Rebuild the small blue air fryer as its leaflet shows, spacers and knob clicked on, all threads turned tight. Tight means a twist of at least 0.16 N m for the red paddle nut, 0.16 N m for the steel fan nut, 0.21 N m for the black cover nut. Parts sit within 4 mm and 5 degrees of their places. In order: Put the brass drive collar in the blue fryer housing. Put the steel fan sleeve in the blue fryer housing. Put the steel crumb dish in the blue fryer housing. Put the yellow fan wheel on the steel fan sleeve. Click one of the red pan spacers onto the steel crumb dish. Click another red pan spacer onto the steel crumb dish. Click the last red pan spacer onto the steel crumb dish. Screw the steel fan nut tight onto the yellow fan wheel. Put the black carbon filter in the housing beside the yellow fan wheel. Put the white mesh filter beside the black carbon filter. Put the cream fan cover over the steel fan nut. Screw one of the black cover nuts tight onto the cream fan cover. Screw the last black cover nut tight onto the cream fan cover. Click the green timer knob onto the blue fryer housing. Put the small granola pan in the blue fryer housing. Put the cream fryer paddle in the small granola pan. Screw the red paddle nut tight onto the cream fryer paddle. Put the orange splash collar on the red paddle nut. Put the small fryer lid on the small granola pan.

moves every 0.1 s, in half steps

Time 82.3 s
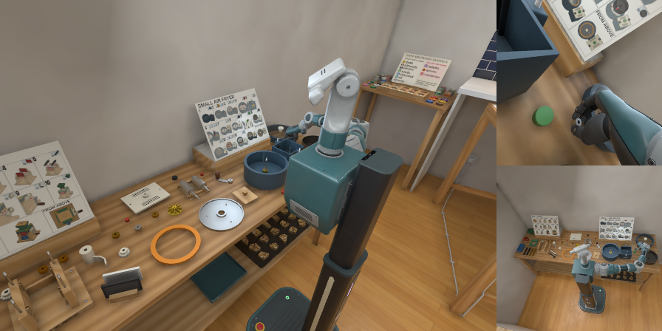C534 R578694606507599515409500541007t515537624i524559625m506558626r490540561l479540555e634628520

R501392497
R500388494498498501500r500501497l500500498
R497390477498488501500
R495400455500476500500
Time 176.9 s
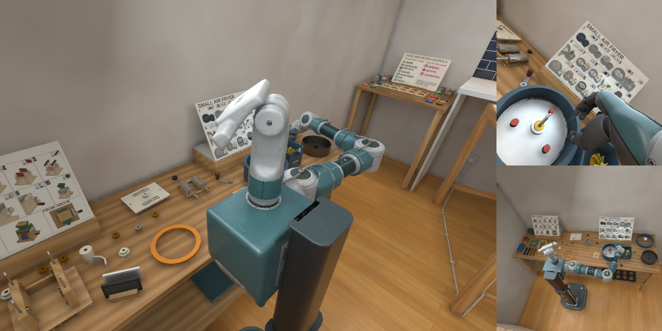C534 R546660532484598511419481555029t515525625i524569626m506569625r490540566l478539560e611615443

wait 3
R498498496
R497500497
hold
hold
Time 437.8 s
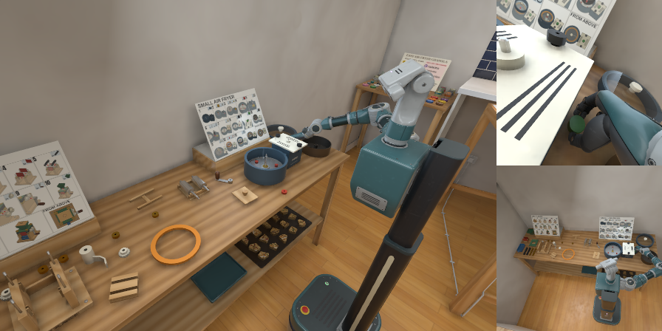C534 R576702591482596480424499565032t515522625i524569626m507569625r490540566l478539559e671620552

Rt500503499i500497499m500499499
Rt501515497i499492498m499495498r500500499l501500499
Rt502525493i499487496m499491496r500500497l501500497
Rt503530490i498484495m499487495
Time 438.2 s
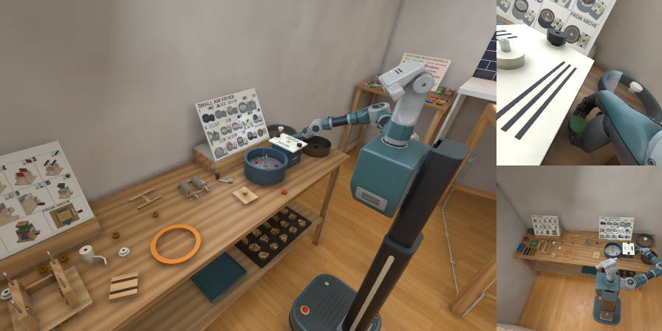C534 R576702590483596480424500565029t515524624i524567625m506568625r491540565l479539558e671620552

R501486497t503528491r500500497
R501468497r500500497l500500498
R498440496l500500498e513474499
R500418494r499500497l500501498
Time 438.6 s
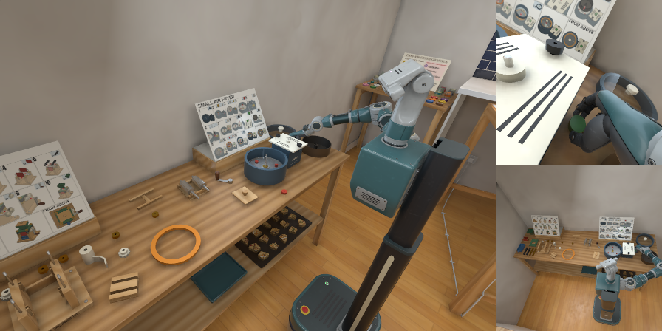C534 R576696591483596480424500565027t515525624i524567625m506567625r491540561l479539555e672617552

R500398496
R500390496r500501497l500501498
R497388488
R492392475499502498500e510460494
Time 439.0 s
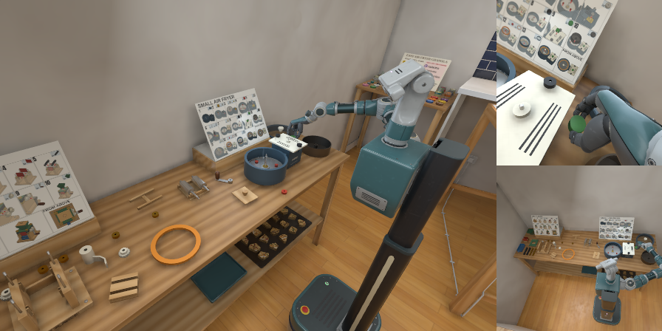C534 R576674590482596480424499565027t515525624i524567625m506567625r490541558l479540553e677611551

R482412451497506499500r500501498l500501498
R471440423497506499500
R467470414499506498500
R470488420499504498500r499501499
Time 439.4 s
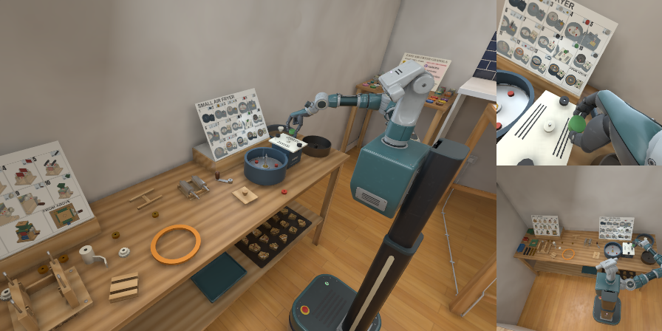C534 R571661577482596480427501568027t515525624i524567625m506567625r490542556l478541551e678604550

R476498434499504498500
R482502451
R490502470498500501500
hold
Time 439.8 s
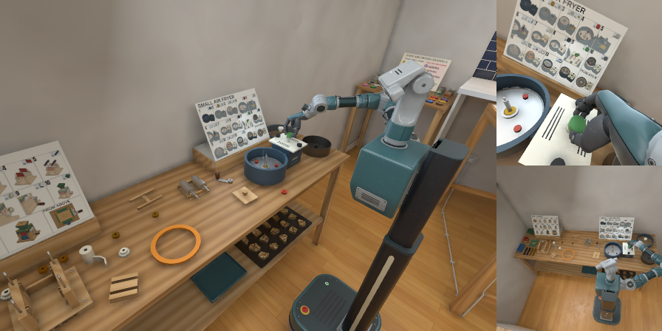C534 R567661567483596480428501570027t515525624i524567625m506567625r490542556l478542551e675603550

hold
R499498498
hold
R498500496
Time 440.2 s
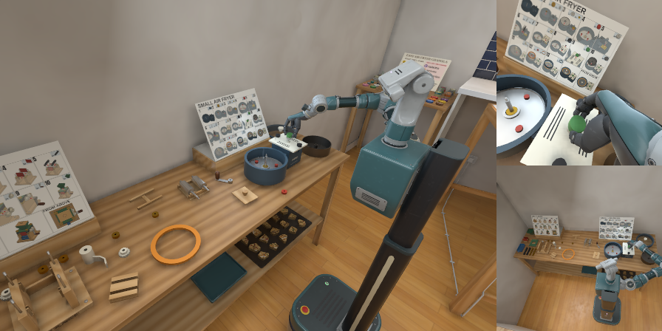C534 R567661567482596480428502570027t515525624i524567625m506567625r490542556l478542551e675603550

R498506496503500501500
R497508497503500503500
R497508497503500503500
R497508497502500504500
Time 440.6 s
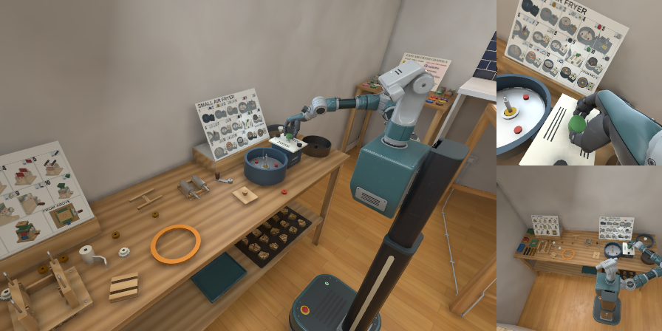C534 R566663567481596481428499570027t515525624i524567625m506567625r490542556l478542551e675604551

R498508496502500504500
R501508497
R501508497
R499510498e498498501
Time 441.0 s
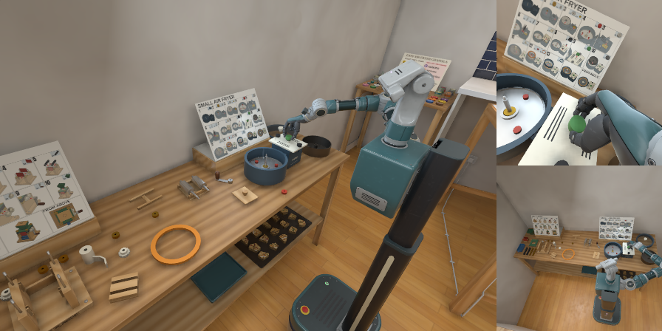C534 R566665567480596482428498570027t515525624i524567625m506567625r490542556l478542551e676605551

R498510496
R498508496
R500508496
R501508497
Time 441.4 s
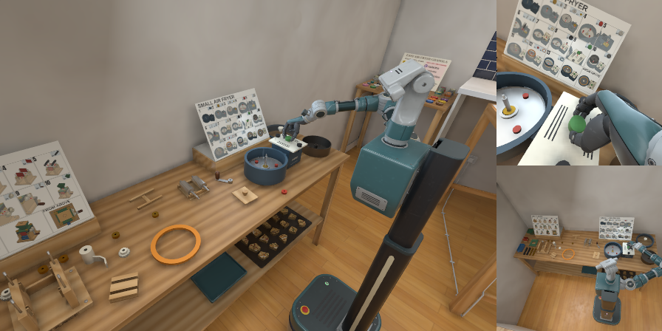C534 R566666567479596482428498570027t515525624i524567625m506567625r490542556l478542551e675605551

R501512497
R501514497
R501518497
R501522497
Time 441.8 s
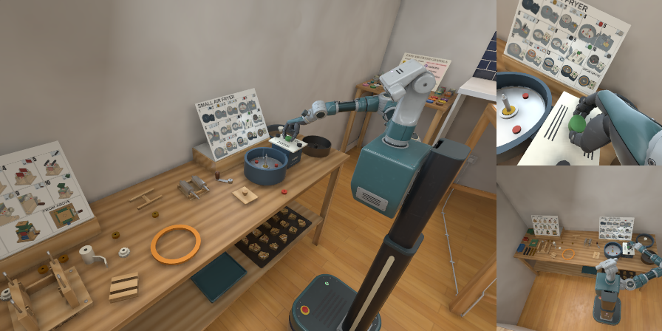C534 R566667567479596482428497569026t515525624i524566625m506567624r490542556l478542551e675605551

R501524497
R501524497
hold
Rt500528491m500490498r500501500
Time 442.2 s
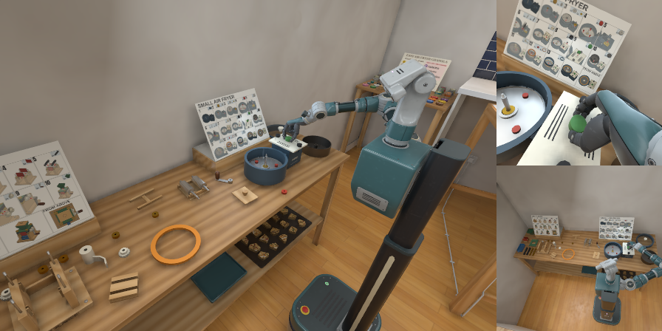C534 R566667567479596482428497569026t517525624i524565625m506566623r490542556l478542551e675606551

hold
R499500498500500500500
hold
hold
R499502498
